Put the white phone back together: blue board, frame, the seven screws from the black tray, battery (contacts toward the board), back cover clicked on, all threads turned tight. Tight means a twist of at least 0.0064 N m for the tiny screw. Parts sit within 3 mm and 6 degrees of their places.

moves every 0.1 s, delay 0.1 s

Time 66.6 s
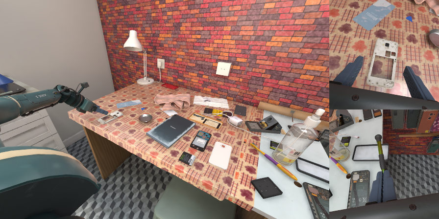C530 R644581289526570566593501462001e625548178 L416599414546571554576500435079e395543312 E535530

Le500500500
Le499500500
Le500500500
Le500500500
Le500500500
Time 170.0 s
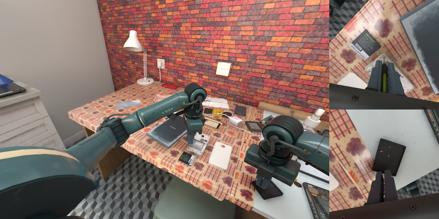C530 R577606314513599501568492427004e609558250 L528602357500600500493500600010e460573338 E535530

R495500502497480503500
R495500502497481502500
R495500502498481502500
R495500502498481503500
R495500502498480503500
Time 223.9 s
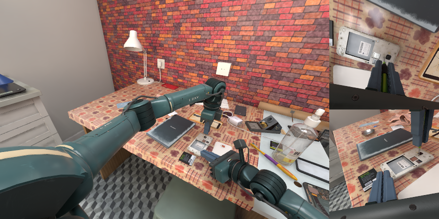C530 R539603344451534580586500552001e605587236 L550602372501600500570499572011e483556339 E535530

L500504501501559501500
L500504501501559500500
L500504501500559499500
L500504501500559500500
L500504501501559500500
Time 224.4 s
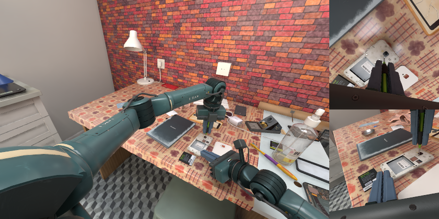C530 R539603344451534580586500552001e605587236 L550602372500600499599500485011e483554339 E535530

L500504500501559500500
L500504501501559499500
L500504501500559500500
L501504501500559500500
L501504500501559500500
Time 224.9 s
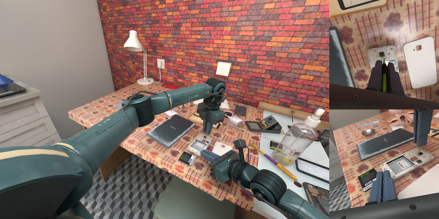C530 R539603344451534581586500552001e605587236 L549602372500600500527500404011e483552339 E535530

L501504500501559499500
L501504500500559500500
L501504500500559500500
L501504500500559500500
L500504500500560499500
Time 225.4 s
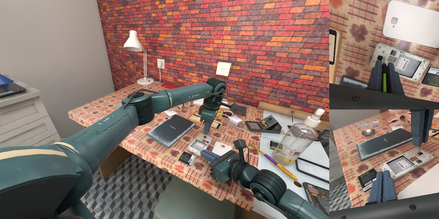C530 R539603344451534580586500552001e605587236 L549602372500600500431500428011e482551340 E535530

L501504500500560500500
L501504500500559500500
L501504500500559500500
L500504500500559500500
L500504500501559500500
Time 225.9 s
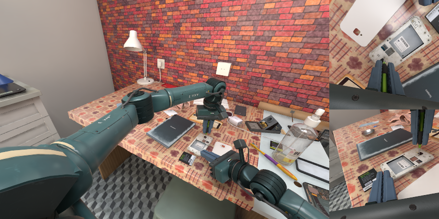C530 R539603344451534580586500552001e605587236 L550602372500600500403500525011e482550340 E535530

L500504500501559500500
L500504500500555500500
L500504500500535500500
L500504500500515500500
hold
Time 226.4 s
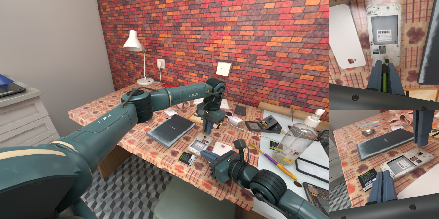C530 R539603344451534580586500552001e605587236 L550602372501600500445500583011e482549340 E535530

hold
L500504500499478500510
L500504500499456500507
L500504500499446500500
L499504500499445500500
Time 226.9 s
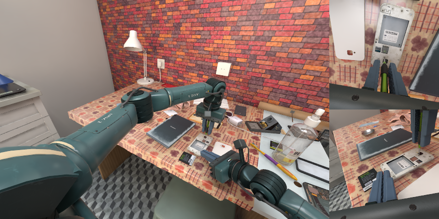C530 R539603344451534580586500552001e605587236 L550602372501600500417501556018e482550340 E535530

L499504500499445500500
L499504500499445501500
L500504500499445501500e502507498
L500504500499445500500
L500504500500444500500
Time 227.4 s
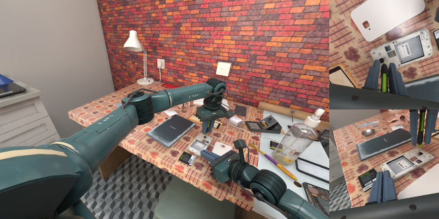C530 R539603344451534581586500552001e605587236 L550603372500600500407500464018e482551340 E535530

L499504500500445500500
L499504500499445500500
L499504500499445500500
L500504500499445500500
L500504500499445500500
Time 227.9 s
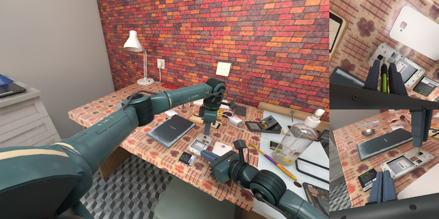C530 R539603344451534580586500552001e605587236 L550603372501600500479500402018e482552339 E535530

L499504500499445500500
L499504500499445501500
L500504500499445501500
L500504500499445500500
L500504500500445500500
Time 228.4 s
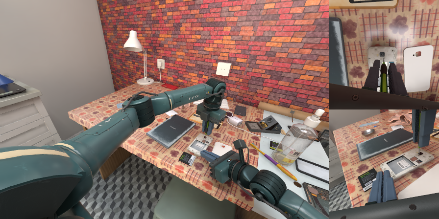C530 R539603344451534580586500552001e605587236 L550603372500600500569500428018e483553339 E535530

L499504501500445500500
L500504500499445500500
L499504500499444500500
L499504500499444501500
L499504500499445501500
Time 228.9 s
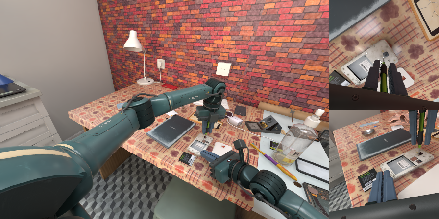C530 R539603344451534580586500552001e605587236 L550603372501600501598499517018e482555339 E535530

L500504500499445500500
L500504500499445500500
L499504500499445500500
L499504500499445501500e502510497
L499504500499444501500e501509497
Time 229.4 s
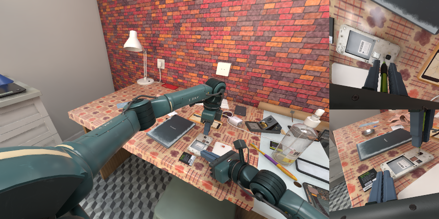C530 R539603344451534580586500552001e605587236 L550602372501600500541499591018e483556339 E535530

L500505500499452500482
L500504500500490500500
L499504500500531501500
L499504500500553501500
L499504500500558500500
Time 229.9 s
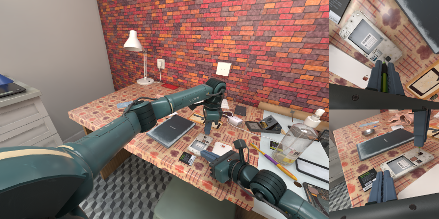C530 R539603344451534581586500552001e605587236 L550602372500600500534500594011e483557338 E535530

L499504501500559500500
L499504501501559500500
L500504501501559500500
L500504501501559500500
L500504501501559501500
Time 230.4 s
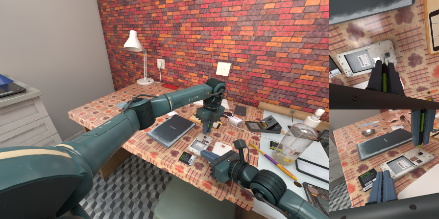C530 R539603344451534581586500552001e605587236 L550602372501600500598499517010e483555339 E535530

L500504501501559500500
L500504501501559500500
L500504501500559500500
L500504501500559500500
L500504501501559500500
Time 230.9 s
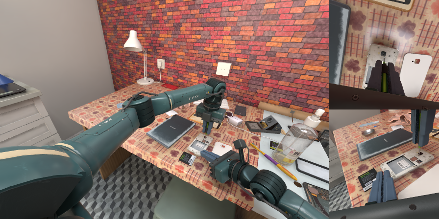C530 R539603344451534581586500552001e605587236 L549602372500600500564500423010e483553339 E535530

L500504501501559499500
L501504501501559500500
L501504500500559500500
L501504500500559500500
L501504500500559500500
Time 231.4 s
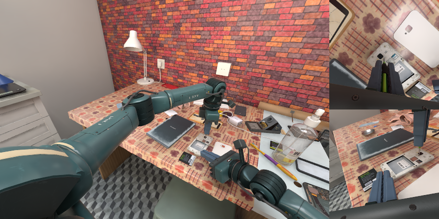C530 R539603344451534580586500552001e605587236 L549603372500600500466500406010e482552339 E535530

L501504500500559500500
L501504500500559500500
L500504500500559499500
L500504500500560499500
L500504500500559500500
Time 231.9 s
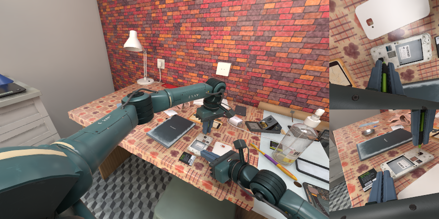C530 R539603344451534580586500552001e605587236 L549603372501600500401501483010e482551340 E535530

L501503499501559501500
L500503499501559501500
L500504500500559500500
L500503500499555500500
L500503500500536500500
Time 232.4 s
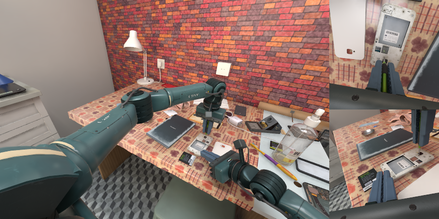C530 R539603344451534580586500552001e605587236 L550603372501600500434500575010e482550340 E535530

L500503500500515501500
hold
hold
hold
hold
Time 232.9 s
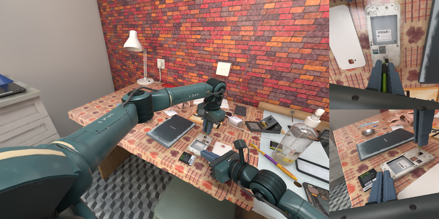C530 R539603344451534580586500552001e605587236 L550603372500600500444500583010e482549340 E535530

L499503500500477500510
L499504500500454500507
L499504500499442500500
L500504500499441500500
L500504500499441500500
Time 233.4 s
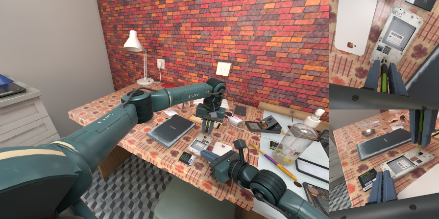C530 R539603344451534580586500552001e605587236 L550603372500600500403500525017e482550340 E535530

L500504500499441500500
L499504500499441500500e501507500
L499504500499441500500
L500504500499441500500
L499504500500441500500
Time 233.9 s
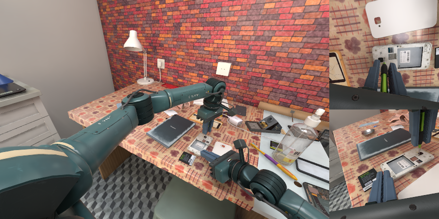C530 R539603344451534580586500552001e605587236 L550602372501600500423501436017e482551340 E535530

L500504500500441501500
L499504500499441500500
L500504500499441500500
L499504500499441500500
L500504500499441500500
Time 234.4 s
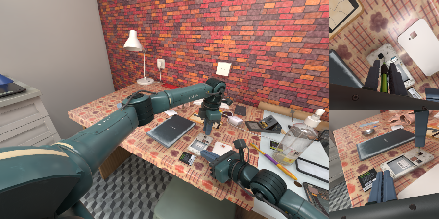C530 R539603344451534580586500552001e605587236 L550602372501600500517500401017e482552339 E535530

L499504500499441500500
L499504500499441500500
L500504500499441501500
L500504500499441501500
L500504500499441500500
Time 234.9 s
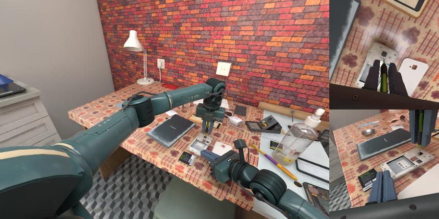C530 R539603344451534580586500552001e605587236 L550602372500600500594500465017e482553339 E535530

L499504500500441500500
L499504500499441501500e502507498
L499504500499441501500e503507498
L500504500499441500500e501508498
L499504500500442500500e500505500
